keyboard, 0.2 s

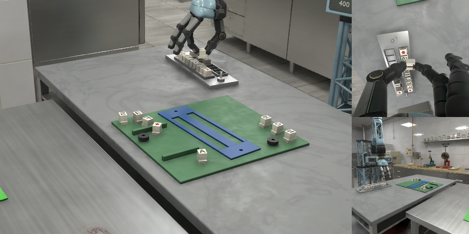R 98 586 1794, -12 99 -4, -95 -12 -28, 16, tips 0 -21 176, 30 95 176, 0 19 177, -30 95 176. Camera 702, 1 42 91, 100 -2 0

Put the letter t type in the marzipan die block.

> d16 f2 w40 q6 x15
